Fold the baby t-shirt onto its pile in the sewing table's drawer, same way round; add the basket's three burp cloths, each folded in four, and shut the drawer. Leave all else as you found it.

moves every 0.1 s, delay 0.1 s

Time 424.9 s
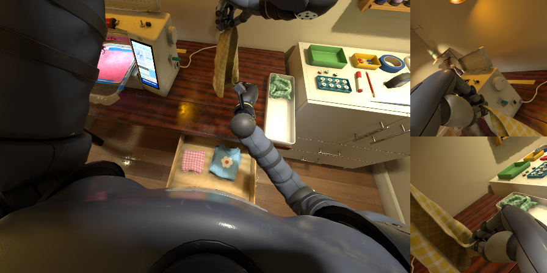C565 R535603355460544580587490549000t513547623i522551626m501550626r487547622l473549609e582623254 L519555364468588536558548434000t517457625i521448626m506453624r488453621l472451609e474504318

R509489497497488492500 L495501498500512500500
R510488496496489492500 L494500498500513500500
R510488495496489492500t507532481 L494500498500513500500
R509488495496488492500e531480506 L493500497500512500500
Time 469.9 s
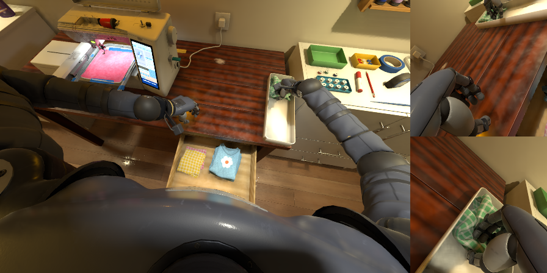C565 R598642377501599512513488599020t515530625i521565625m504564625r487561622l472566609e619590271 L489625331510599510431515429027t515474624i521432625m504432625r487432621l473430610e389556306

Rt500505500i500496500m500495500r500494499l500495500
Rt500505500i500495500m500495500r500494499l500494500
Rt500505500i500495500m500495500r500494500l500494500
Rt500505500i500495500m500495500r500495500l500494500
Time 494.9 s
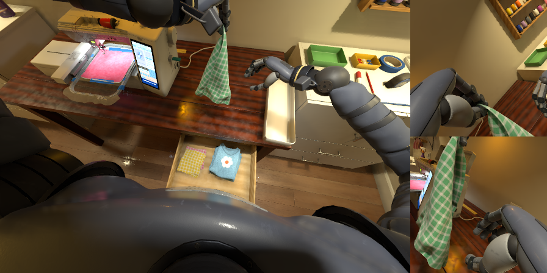C565 R545593351444581518463456582034t515522624i521571626m504572625r487572622l472574609e630579261 L515554357533585540447552433000t515457624i521449626m504454625r487453622l473451609e409503308

hold
hold
hold
hold
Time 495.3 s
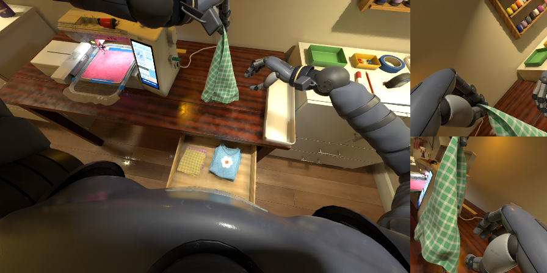C565 R545593351444581518463456582034t515522624i521571626m504572625r487572622l472574609e630579261 L515554357533585540447552433000t515457624i521449626m504454625r487453622l473451609e409503308

hold
hold
hold
hold
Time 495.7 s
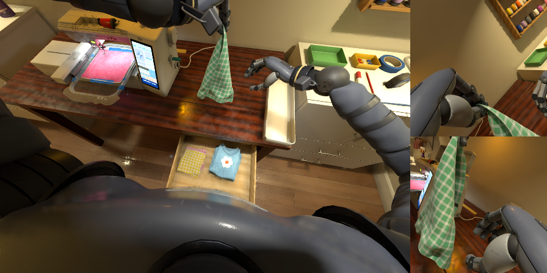C565 R545593351444581518463456582034t515522624i521571626m504572625r487572622l472574609e630579261 L515554357533585540447552433000t515457624i521449626m504454625r487453622l473451609e409503308

hold
hold
hold
hold
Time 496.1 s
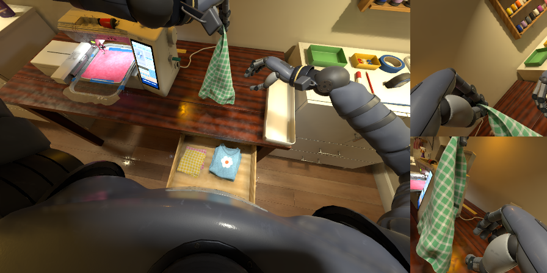C565 R545593351444581518463456582034t515522624i521571626m504572625r487572622l472574609e630579261 L515554357533585540447552433000t515457624i521449626m504454625r487453622l473451609e409503308

hold
hold
hold
hold
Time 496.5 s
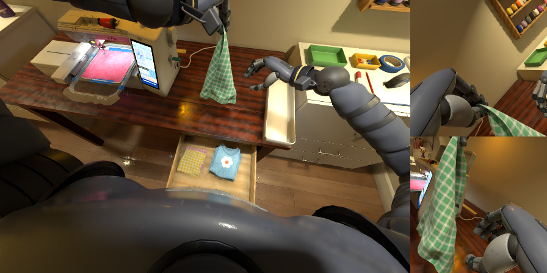C565 R545593351444581518463456582034t515522624i521571626m504572625r487572622l472574609e630579261 L515554357533585540447552433000t515457624i521449626m504454625r487453622l473451609e409503308

hold
hold
hold
hold
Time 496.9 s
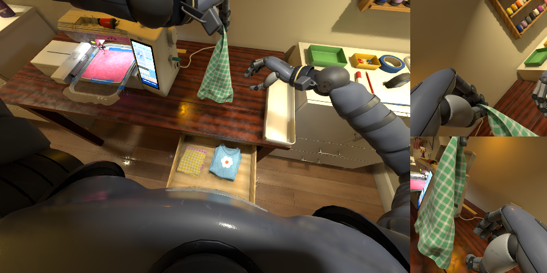C565 R545593351444581518463456582034t515522624i521571626m504572625r487572622l472574609e630579261 L515554357533585540447552433000t515457624i521449626m504454625r487453622l473451609e409503308

hold
hold
hold
hold
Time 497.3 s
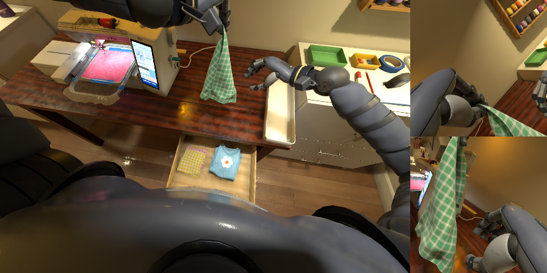C565 R545593351444581518463456582034t515522624i521571626m504572625r487572622l472574609e630579261 L515554357533585540447552433000t515457624i521449626m504454625r487453622l473451609e409503308

hold
hold
hold
hold
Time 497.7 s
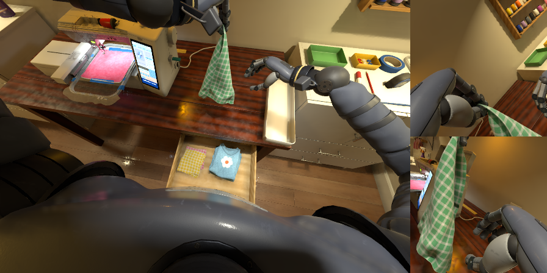C565 R545593351444581518463456582034t515522624i521571626m504572625r487572622l472574609e630579261 L515554357533585540447552433000t515457624i521449626m504454625r487453622l473451609e409503308

hold
hold
hold
hold
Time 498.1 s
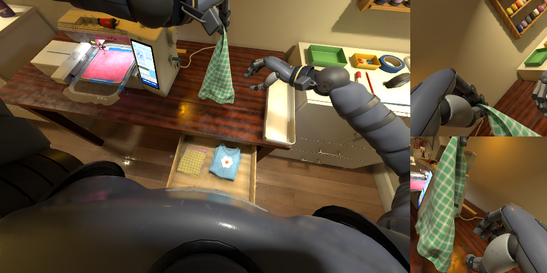C565 R545593351444581518463456582034t515522624i521571626m504572625r487572622l472574609e630579261 L515554357533585540447552433000t515457624i521449626m504454625r487453622l473451609e409503308

hold
hold
R501500498499501501500t500505500i500495500m500495500r500495500l500495500 L500500500501498500500
R501502496498503502500 L500500501500496500500
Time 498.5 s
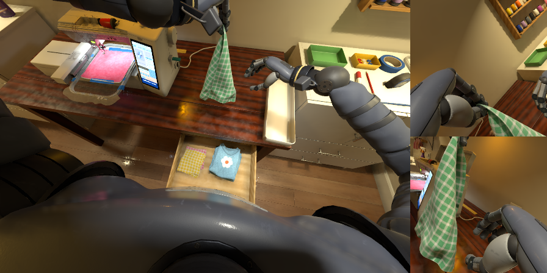C565 R545593351444581518463456582034t515522624i521571626m504572625r487571622l472573609e630579261 L515554357533585541447552433000t515457624i521449626m504454625r487453622l473451609e409503308

R502503494498505504500t500501500i500498500m500498500 L501500501500495500500
R503504493497506505500t500507499i500495499m500498500 L501499501500493500500
R503505491496507506500t500501500i500499500 L501500501500490500500
R502505490496508507500t500505499i500496499m500498499 L501500501500489501500
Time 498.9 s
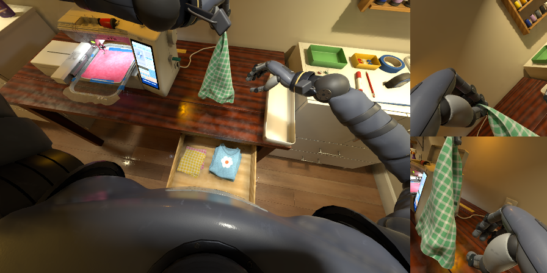C565 R546594348441578519473458586023t515528624i521565625m504567625r487567622l472569609e631580258 L515554358529585544454552428000t515457624i521449626m504454625r487453622l473451609e412502309

R502505490496509507500t500498501i500501500m500499500 L501500501500488501500e519489502
R502505490495510507500 L501499502500488500500
R501506490495510507500 L501500502500488500500
R500506491496509507500i500501500 L501500502500488500500
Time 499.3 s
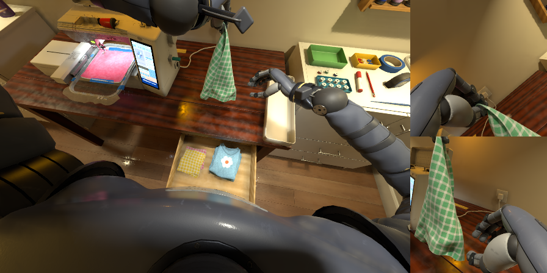C565 R546596344436573523490462592023t515527625i521565625m504566625r487567622l472569609e632584251 L515554359520585548467552421000t515457624i521449626m504454625r487453622l473451609e420498311

R500506491496509507500 L501501502499488501500e522490501
R500505491495509507500 L501501502499488501500
R500505491495509507500 L501500502500488500500
R500505492495509507500 L501500502500488500500
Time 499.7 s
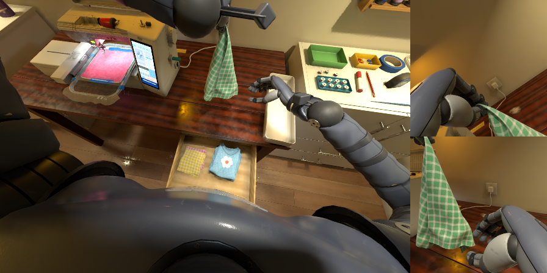C565 R546598340431567527507469595024t515527625i521566625m504566625r487567622l472569609e629590244 L515554360511586550482551416000t515457624i521449626m504455624r487453622l473451609e429494312

R499505493496509507500 L501500502500488500500i497524488
R499504494496509507500 L501500502500488500500
R499504494495509507500e489515490 L501500502500488501500e523495500
R499504494495510507500e488515490 L502500502500488501500
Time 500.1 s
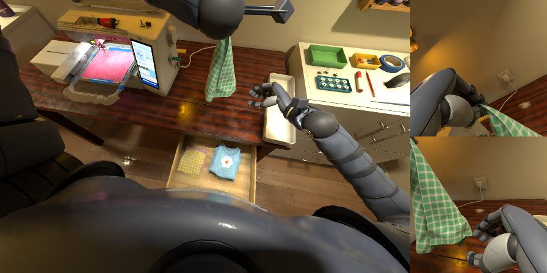C565 R546600337429562533524477594024t515527625i521566625m504566625r487567622l472569609e625597238 L515554361502586551498551414000t515457624i522448626m504455624r487453622l473451609e438493313

R498504494496510507500 L502500502500488500500
R498504495498510506500 L501500502499488500500
R498503495499510505500 L500500502499488500500
R497503495500511505500 L501500503500488500500
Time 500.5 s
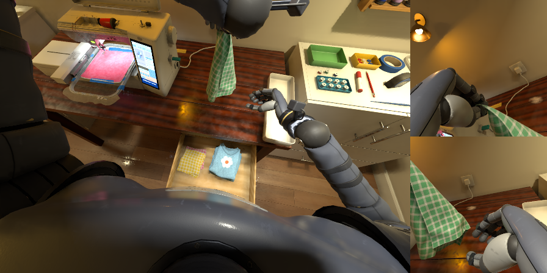C565 R546602335428556541540485590024t515527625i521566625m504566625r487567622l472569609e618605233 L515554362492587550514550415000t515457624i522448626m504455624r487453622l473451609e447492314

R496503495501511505500 L501500503500487500500e521500499
R495504495502512504500 L501500502500487500500
R494503496502512504500 L501500502500488500500t505464479
R494503496501511505500 L501500503500488500500
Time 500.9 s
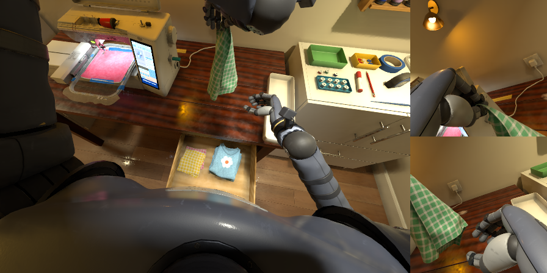C565 R544603333433550555556487581024t515527625i521566625m504566625r487567622l472569609e605615227 L515554363483587547530550419000t515457624i522448626m504455624r487453622l473451609e456493314

R493503497501511505500 L500500503500487500500
R492503497502512505500 L501500502499487500500
R491503497501512504500 L501501502499488499500
R491502497501512504500e458509489 L500501503500488499500
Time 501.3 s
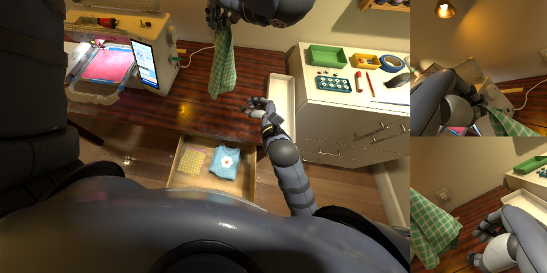C565 R541604332440544567571490570024t515527625i521566625m504566625r487567622l472569609e587624220 L515555364475587542545549425000t515457624i522448626m504455624r487453622l473451609e464495314

R490502498501511505500e466506492 L500500503500488500500e515510504
R490503499501511505500e471504495 L501500503500487500500e513516508
R490503499502512505500e474503497 L502500503500487500500e512518509
R490502499502511504500e477502499 L501501503500488500500
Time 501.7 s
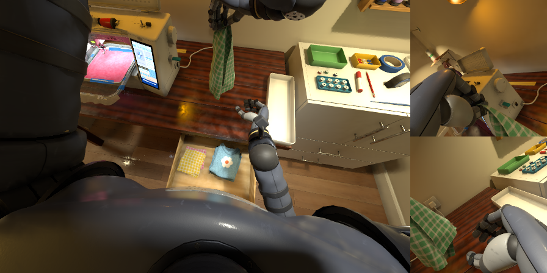C565 R538605332450539577583495556024t515527625i521566625m504566625r487567622l472569609e571627216 L516555365468587536559548436000t515457624i522448626m504455624r487453622l473451609e470500317

R490501500501510504500e480502501 L500501502500490500500e514504497
R492501500501508504500e483501502 L500500501500491500500e514498494
R494500500501506502500e489501503 L501499501500493500500
R496501500500504501500e495501504 L501499501500496500500e507499496
